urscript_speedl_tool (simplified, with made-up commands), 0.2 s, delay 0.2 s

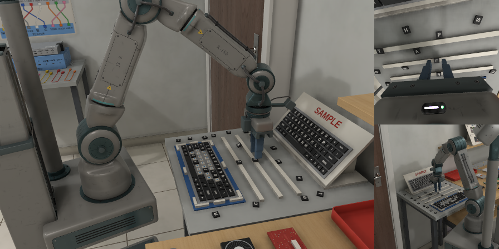R 181 478 779, 1 100 1, 13 0 -99, 26. Base. Camera 518, -2 44 90, 100 5 0

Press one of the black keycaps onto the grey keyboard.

speedl(in_tool([0.000, 0.000, 0.016, -0.03, 0.00, -0.01]), a=5)
rq_move(194)
set_base([0.000, 0.000, 0.00])
